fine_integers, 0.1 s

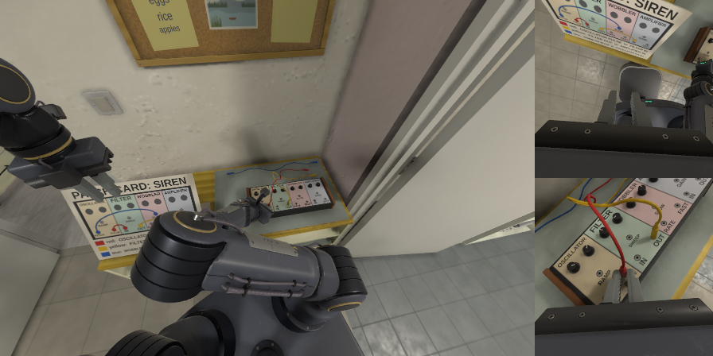R 395 -176 81, 36 -57 -74, -87 -48 -5, 9. L 373 207 430, 0 0 -100, 0 -100 0, 22. Base. Camera 40 -27 746, 58 -25 -77, -39 -92 0
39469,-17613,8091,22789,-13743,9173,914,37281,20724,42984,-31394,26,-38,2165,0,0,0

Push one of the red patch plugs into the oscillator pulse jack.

39509,-17771,6627,23166,-13837,8739,0,37333,20674,43010,-31376,28,-21,2164,-13,-12,-3
